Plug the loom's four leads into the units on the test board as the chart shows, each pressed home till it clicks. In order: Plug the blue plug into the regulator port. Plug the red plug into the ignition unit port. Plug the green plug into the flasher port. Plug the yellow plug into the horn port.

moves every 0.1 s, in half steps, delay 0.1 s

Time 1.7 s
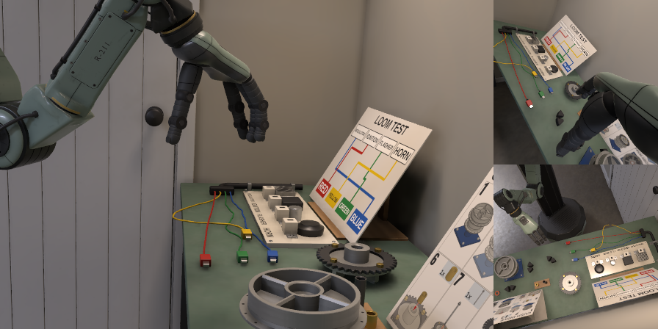C512 R488537486500600500583500556115t519487648i527625649m505626650r484626645e409542484

hold
B505500499
B516500495
B530500491
B540500488
B544499487
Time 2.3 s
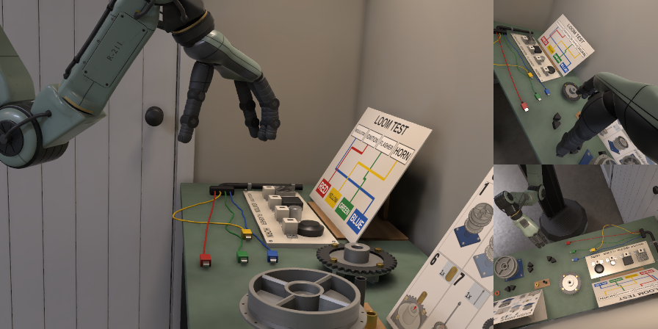C512 R494536488501600500584499555115t519487648i527625649m505626650r484626645e415542487

B541499488
B532500492
B518500496
hold
hold
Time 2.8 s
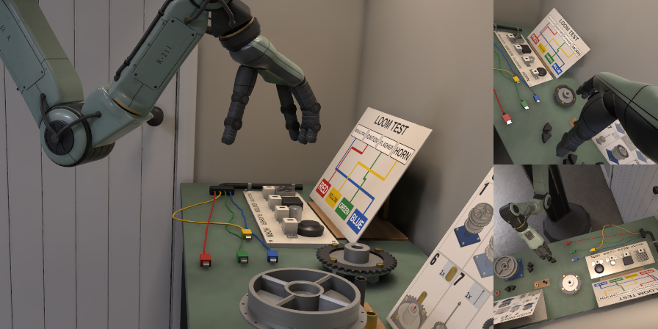C512 R509537493500600500585500552115t519487648i527625649m505626650r484626645e431542494

hold
hold
hold
hold
hold
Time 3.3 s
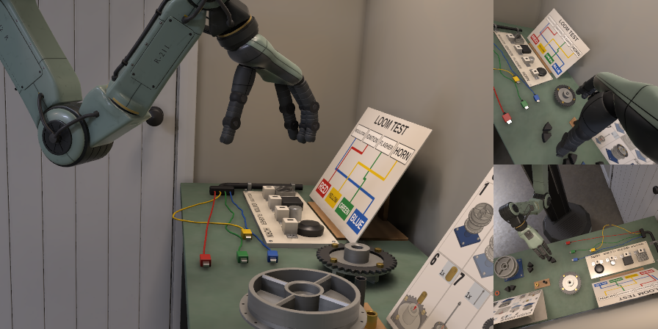C512 R509537492500600500585500552115t519487648i527625649m505626650r484626645e430542494

hold
Rm500499500
Ri498500500m500482500r500490501
Ri495500500m500452485r500456495
Ri493500499m502435458r502427464
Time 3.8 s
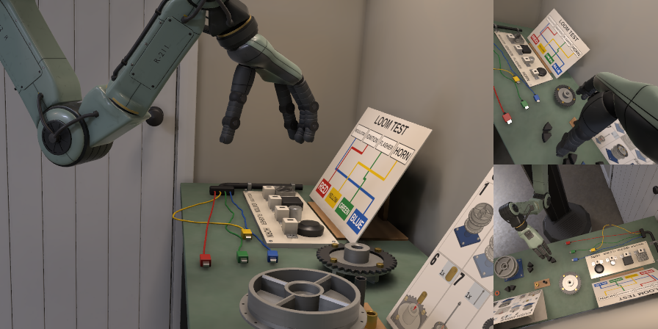C512 R509537492500600500585500552114t519487648i526625649m505615650r484620646e431542494

Rm503448444r503437441
Rm503476457r503468446
hold
Rm500499494r500499491
Rr500501494
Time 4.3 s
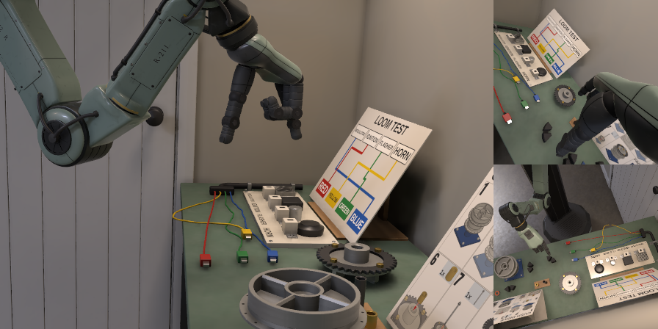C512 R509537492500600500585500552083t520487648i520625648m508553591r487548585e430542494

hold
Rm500500499
Ri500498501r500500499
R506510508499504502500t500504501i499490502
R517528520498512508500t500507501i500486502
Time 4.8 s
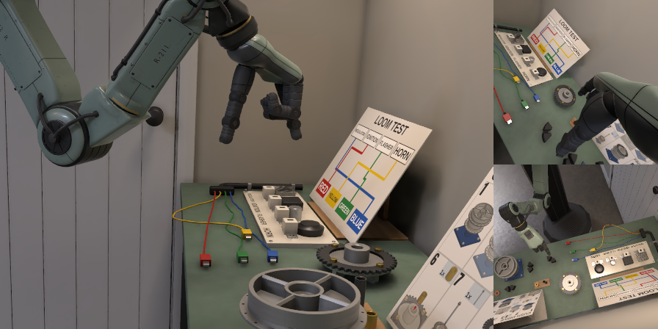C512 R509537492500600500586500552082t520487647i520624649m508553590r487549580e430542494

R527550534492520512500t500510501i500486501
R535566549489526513500t500510500i500489499
R533576554485530514500t500510500i500490500
R529580555480530510500t500511500i500490500
R521578553477528507500t500511500i500490500
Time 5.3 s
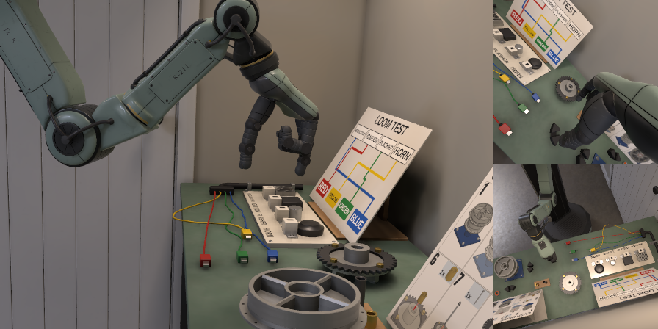C512 R516554503486599492594516531057t520502649i520603650m508553590r487549580e430544504

R515576551473524506500t500511500i500489500
R511572552470522501500t500511500i500489500
R507568550467518498500t500511500i500489500
R502562547464514493500t500511500i501489500
R498556546463512491500t500510500i500495500
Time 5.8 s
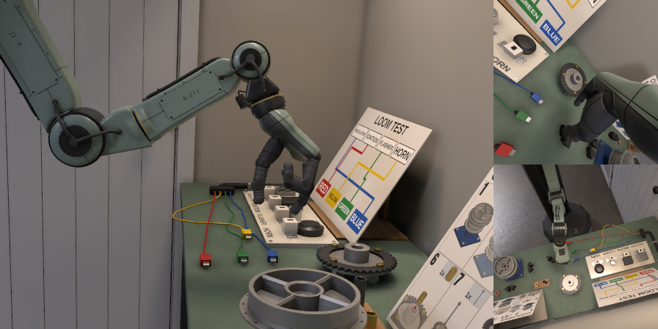C512 R519573516479593470597524505031t520519649i520586650m508552589r487549580e426547519

R496548547464508489500t500510500i500495500
R496544547465502485500t500502500i500499500
R496540547466498483500t501508498i502487497m500500499r500500499
R496538547468494482500t500501500i500498500m500500501r500499500
R495534542472492483500t500504500m500500501r500500501
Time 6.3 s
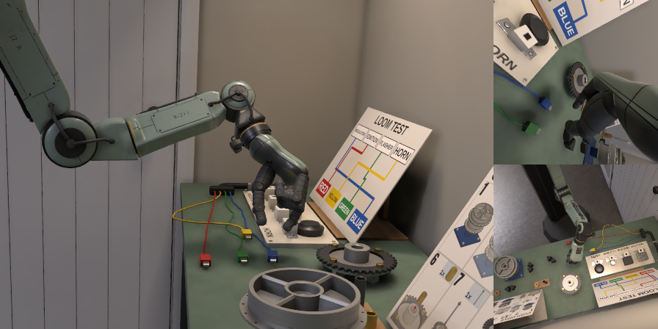C512 R519586527488580442599511494014t520530648i521576649m508552589r487549579e417550529

R495532536478492485500m500500501r500500501
R496530526487494489500t500511498i501490498m500500498r500501498
R497528516494494494500t500501500i500501500m500500499r500500499
R498520508497496497500
Rm500500501r500500501
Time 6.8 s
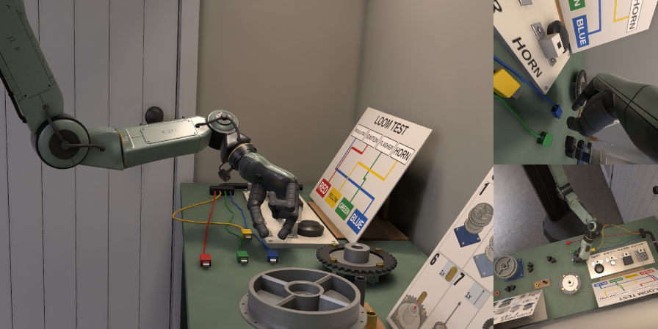C512 R518593534500571429600500500008t520536648i521575649m508552589r487549579e412552533

Rr500500501
hold
hold
R501518496
R502536494499498502500
R501536496
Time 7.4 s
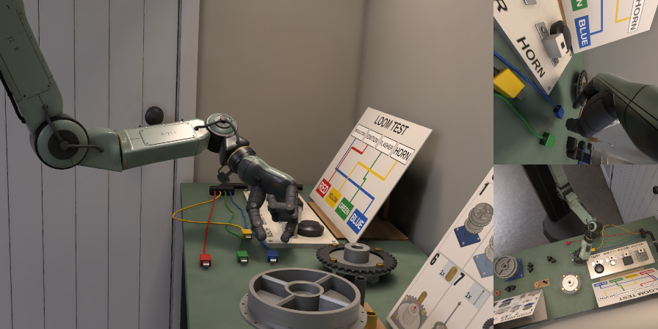C512 R518597534500571429600500500014t520533648i521579650m508553590r487548580e411552533

R501528498
R502520501
R500514500
R500508500
hold
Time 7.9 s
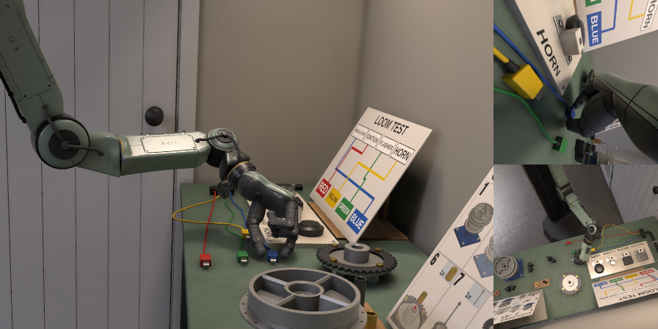C512 R519603533500570429600501500014t520533648i521579650m508553590r487548580e412552533

hold
hold
Rt500503500i500497500
Rt500505500i500495500
hold
Rt499504500i500495500
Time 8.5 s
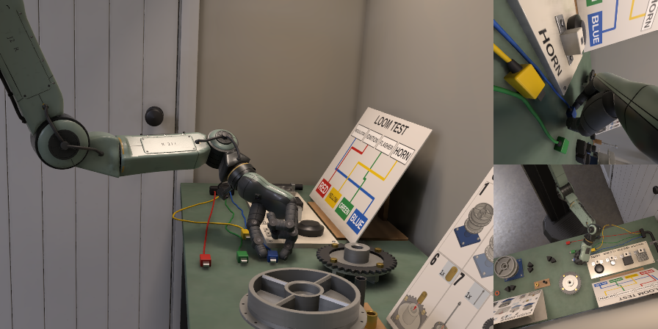C512 R519603533500571429600501501009t520536649i521576650m508552590r487548580e412552533

Rt500501500i501495500
Rt500504499i501495499
Rt501513496i502487495m500500497r500500497
Rt502522493i503480492m500499496r500500496
R499490502t503523492i504479492
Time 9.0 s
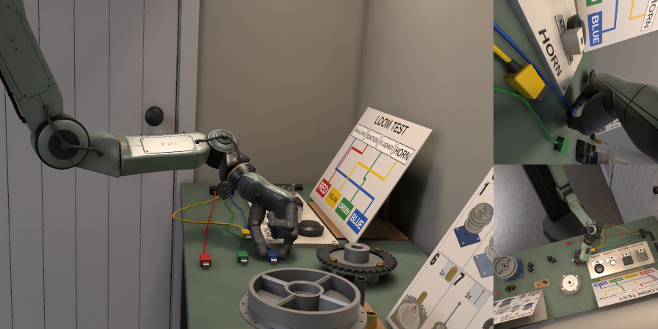C512 R519603533500571429600501501005t519538648i521573650m508552587r487549577e412552533

R499474502t503523492i504478492m500500496r500500497
R501454511504500499500m500500496r500500497
R500436521510500501500m500500496r500500497
R501426536518498502500m500500496r500501497
R503422551529498503500m500500496r500501497
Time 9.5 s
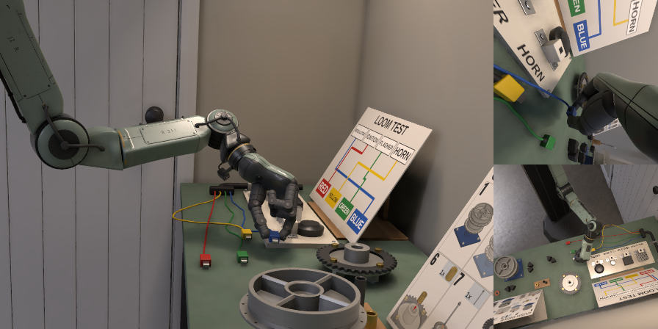C512 R519590538501576435600501502004t519539648i522573650m508552581r487549573e412552533

R503424564533500502500
R505432571535500503500m500500497r500501497
R503440576536498505500
R504444581536498505500t504522493m500501498r500501498
R505450585537498503500r500501498
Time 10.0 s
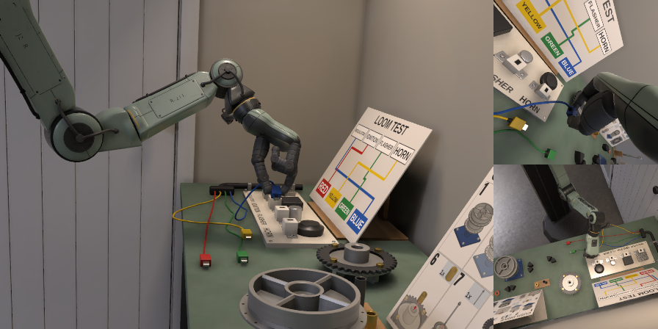C512 R520574557500592460600502504004t519539648i522573650m508552577r486550569e417549537

R504454587537498503500
R504458587537498503500
R504462587537498503500
R504466589537498503500
R503468591537498503500
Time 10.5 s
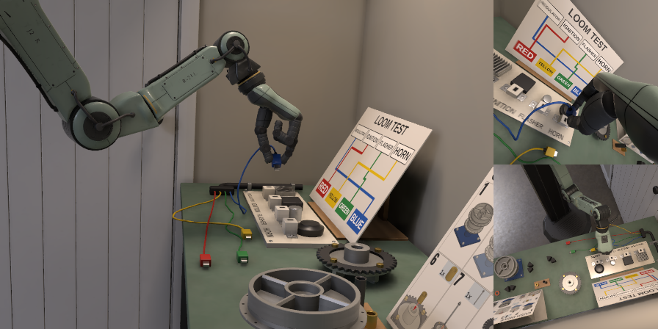C512 R521561585498600496600503507005t520539648i522573650m508553577r486551567e426543543

R501474590537498503500
R500480592537498503500
R502486595537498503500
R502492595537498501500
R500502594537498501500
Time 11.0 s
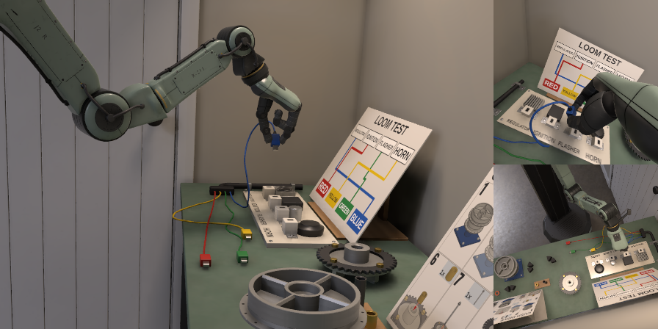C512 R521556610495596526599503510005t520539648i522573650m508553577r486551567e429540547

R499514592537498501500
R500532588537498501500
R499556577537498501500
R500576561537498501500
R500592542537498503500
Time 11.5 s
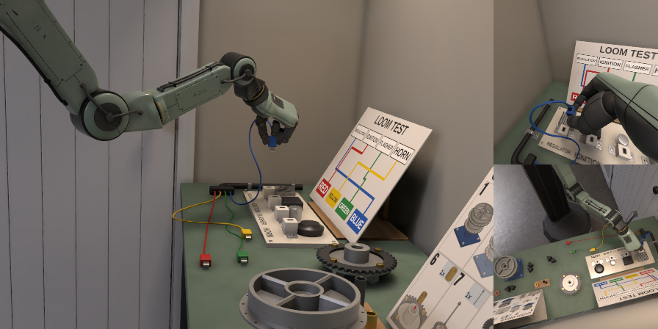C512 R521567636491580559599501514005t520539648i522573650m508553576r486551567e426541548

R501590523531500501500
R501578511519502500500
R499560504
R500542500
R501526498t505522492m500501499r500501500
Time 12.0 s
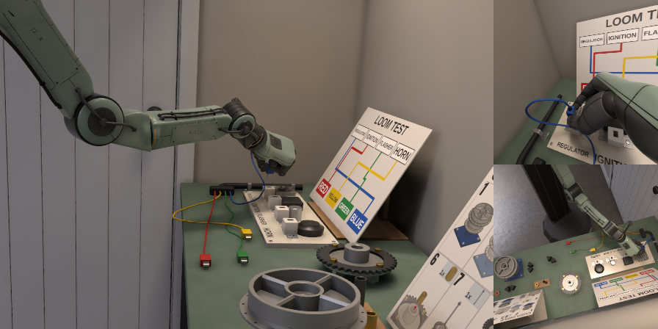C512 R521584641490571570599500514005t520539648i522573650m508553576r486551567e425542546

R501512498
hold
hold
hold
hold
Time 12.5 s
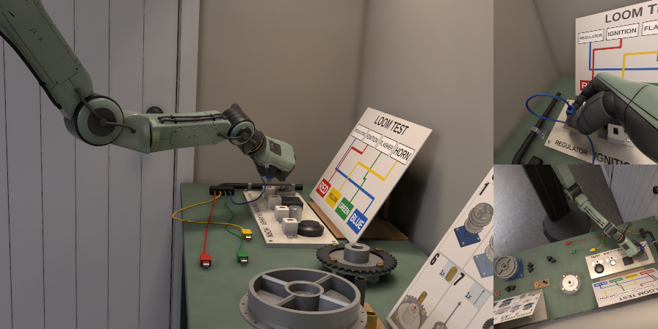C512 R521586640490571570599500514005t522539648i522573650m508554576r486552567e425542546

R500504500
R498508499501502498500
R498508499501502496500
R498508499501502496500
R500510500
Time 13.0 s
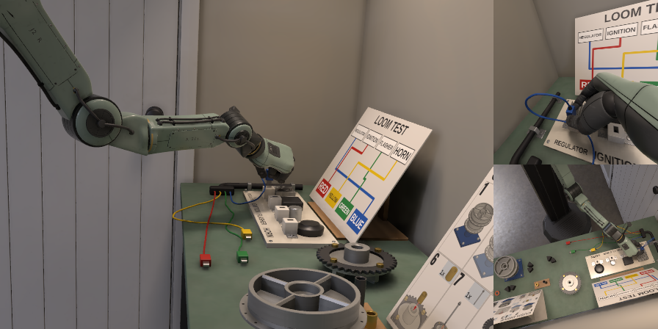C512 R521588640492571570599498513005t522539648i522573650m508554576r486552567e424543546

R500512500
R500510500t502521493
R500508500
hold
hold
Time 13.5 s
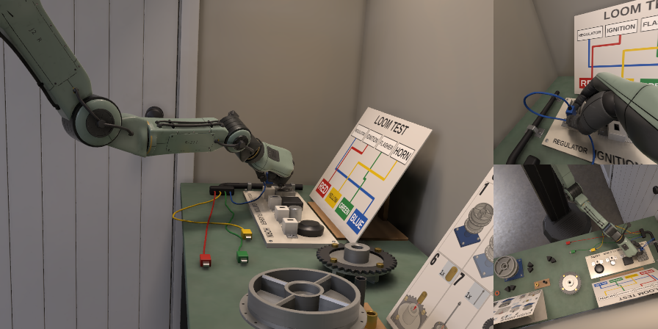C512 R521590640493570571599497512005t522539648i522573650m508554576r486552567e424543546

hold
hold
hold
R499506502501498498500
R499512502503496497500
R499514502
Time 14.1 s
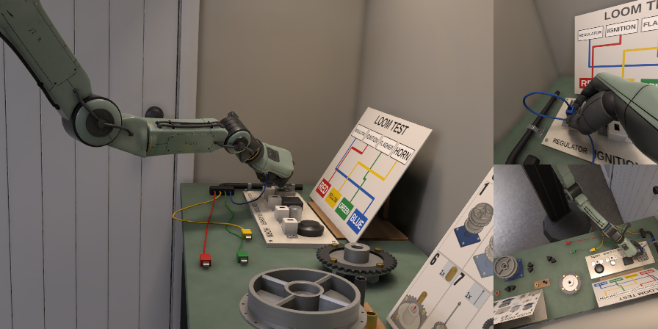C512 R521590641493570571599496513005t522539648i522573650m508554576r486552567e424543546

R499518504
R496516505
R496520505
R496524505
R496528507
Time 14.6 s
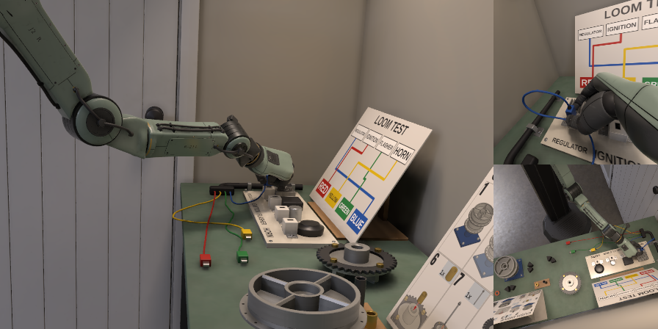C512 R521592641493569572599495514005t523540648i522573650m508554576r486552567e424542546

R496530507
R495534509t499521492
R495532509
R495536511
R503506505500500500500
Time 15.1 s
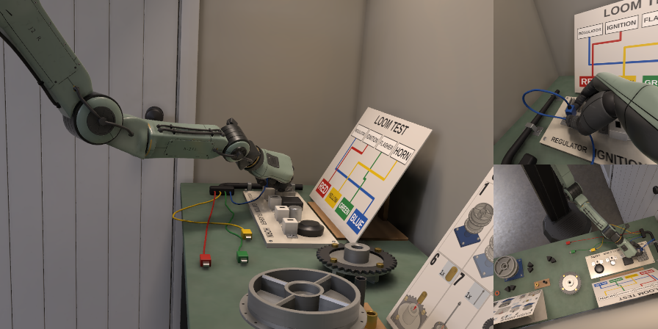C512 R521593641494569572599494514005t523539648i522573650m508554576r486552567e425542547

hold
hold
R501506504
hold
hold
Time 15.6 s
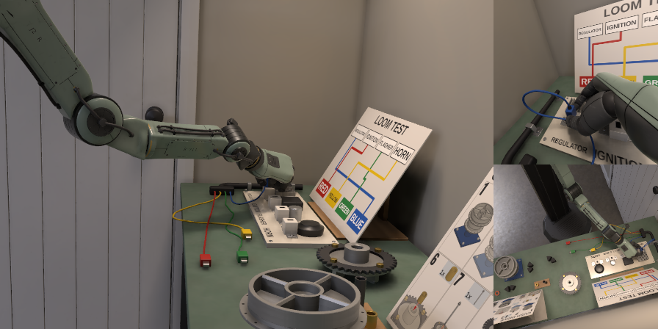C512 R521593641494568573599495514006t523538648i522572650m508554576r486552567e425542546

R501502503
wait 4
R502502501
hold
hold
hold
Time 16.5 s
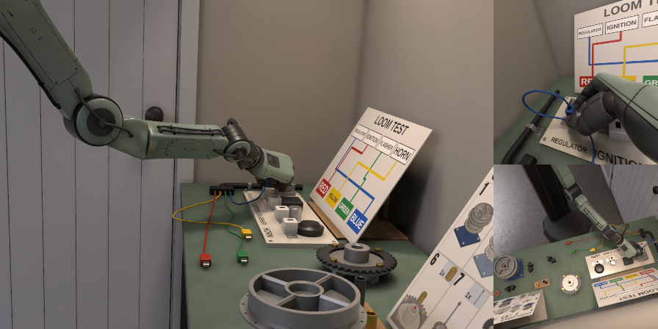C512 R521593641494569573599495514006t523538648i522572650m508554576r486552567e424542546

R501504503t499522493i503479492
R503506505498500499500t499514496i502487495m500498503r500498504
R503506505496500501500t498502500i500500499m500499505r500496508
Rt497495501i499507501m500500509r500498507
R501506503498500499500t497495501i499508501m500500507r500498508
R502504501498500499500t496495501i498508501r500500506
R500496492i499503500m500500503
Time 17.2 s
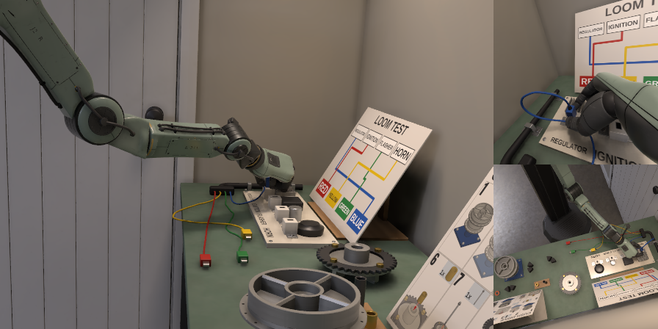C512 R521593641494570571599495514011t522535648i521577650m508553584r486549576e425542547

R498486479498500499500t496496500i499500500m500500503
R495476461496500499500i500499500
R495466444494500498500t500501500m499500503
R489466429484500497500t501502500
R481468421473500498500
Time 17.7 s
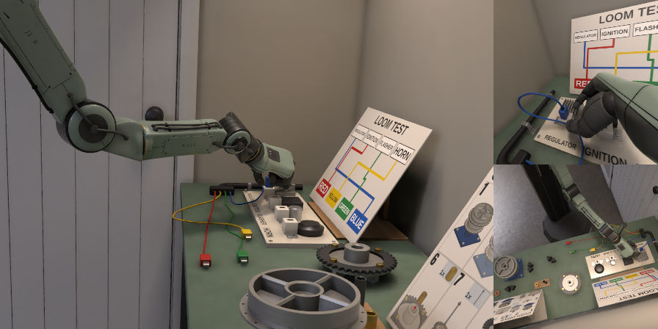C512 R521589633495572569599495514016t518531649i520580650m508552588r486549580e421546542

R477474419467500498500m500500501
R475482421463500497500
R475486421464500495500
R473488420464498495500
R470492421463498497500
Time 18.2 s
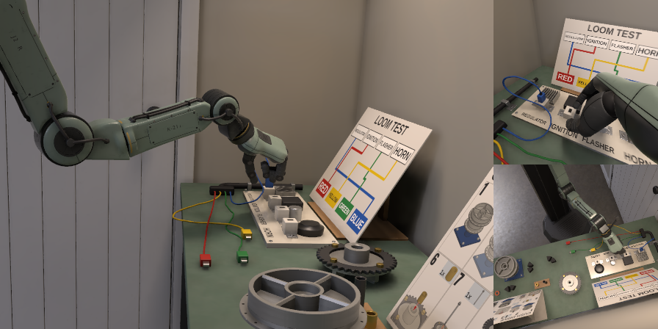C512 R514583607499591542599495515014t519533649i520580650m508552590r486549580e410552534

R472494422463500497500
R472496422463500497500
R470498421463500497500
R470498421461500496500
R470498421461500496500
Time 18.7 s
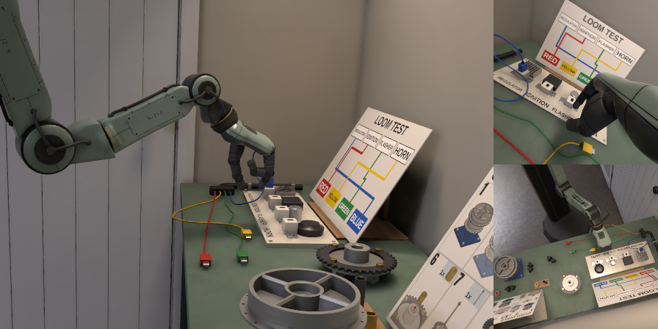C512 R506581586503599513599495516014t519533649i520580650m508552590r486549580e404554531

R472498422463500497500
R470500421463500499500
R470502421461500496500
R470502421461500496500
R470504421463500497500
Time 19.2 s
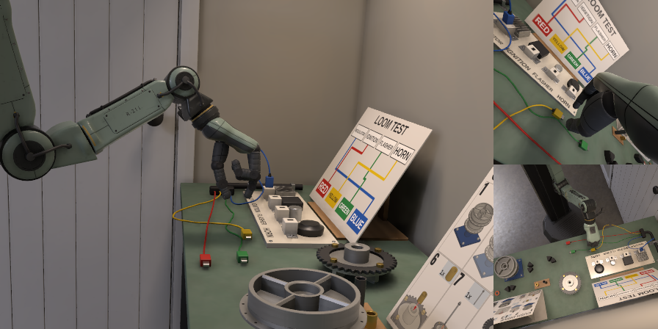C512 R498581563507597479599497517014t519533649i520580650m508552590r486549580e396557526

R470506421463500497500
R470510421461500496500
R472516422461500496500
R471524424461500496500
R473532426464500495500
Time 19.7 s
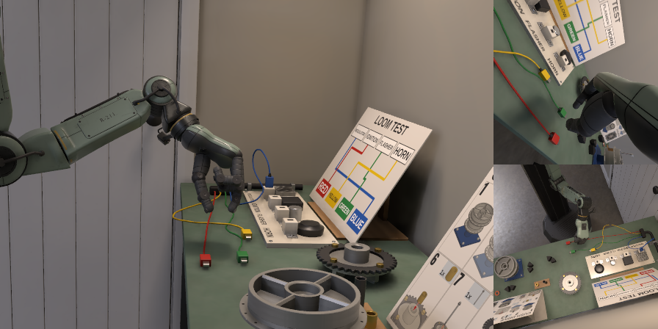C512 R490583539510584447599499517014t519533649i520580650m508552590r486549580e384559520

R480542443472500495500
R485546460482500498500
R492540479
R498530493
R498516499
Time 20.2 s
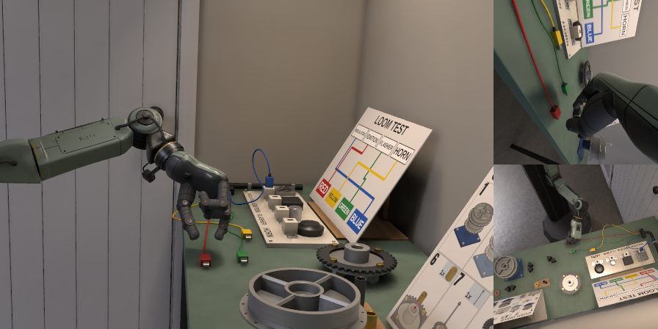C512 R485592525512571430599500517014t519533649i520580650m508552590r486549580e375559514

hold
R500500500
hold
hold
R501516496498504499500
R502532492499506497500
